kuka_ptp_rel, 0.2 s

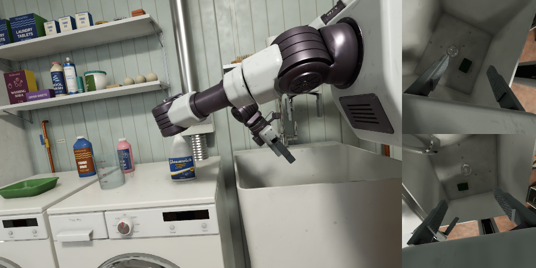R joints 138 -13 -139 85 -30 50 -164, 510 60 493, 0 0 -100, 0 -100 0, 104. L joints 58 65 -52 134 -71 3 75, 394 176 366, 13 -55 -82, -98 -18 -4, 85. Torso joints 685. Camera -364 356 562, 98 15 -10, 13 -98 -13

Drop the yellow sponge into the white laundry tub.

END
